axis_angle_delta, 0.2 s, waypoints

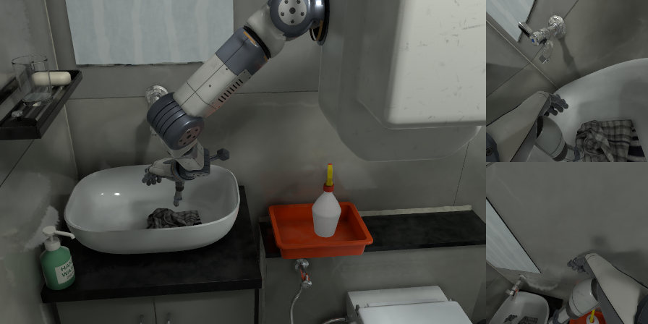R 442 -40 1418, -2 75 -66, 100 -2 -6, 96, tips 15 -12 123, 21 106 124, 4 106 125, -13 107 122, -28 104 102. L 341 445 892, 24 23 -94, -76 -56 -33, 78, tips 15 0 124, 21 -93 125, 4 -94 126, -13 -93 122, -28 -94 107. Camera -772 342 1544, 88 -8 -46, -10 -100 0

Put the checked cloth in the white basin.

right position: 0.0 0.0 -0.1
left position: -3.3 -2.7 7.0; rotation: 0.05 -0.91 0.40 0.4; gripper: 7.9; thumb: 0.0 0.0 0.0; index: 0.0 0.0 0.0; middle: 0.0 0.0 0.0; ring: -0.1 0.1 0.0; little: 0.0 -0.1 0.0
